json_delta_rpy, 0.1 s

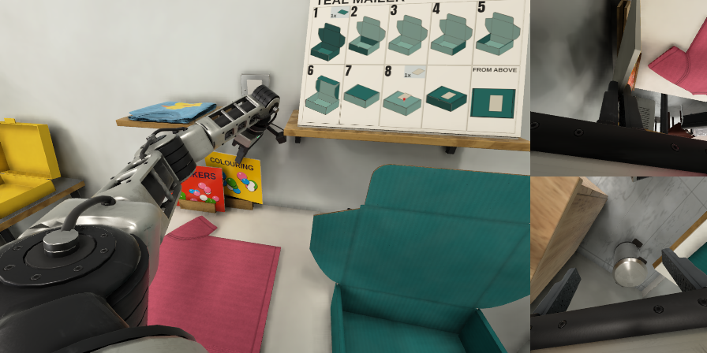R 312 -255 928, 0 0 -100, 0 100 0, 110. L 438 639 998, -12 46 -88, -87 -48 -13, 4. Base. Head 52 28. Camera 96 72 1281, 54 70 -47, 79 -61 0

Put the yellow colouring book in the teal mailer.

{"left": {"position": {"x": -2.2, "y": -4.8, "z": 0.3}, "rotation": {"roll": 0.0, "pitch": 0.0, "yaw": -2.3}}}
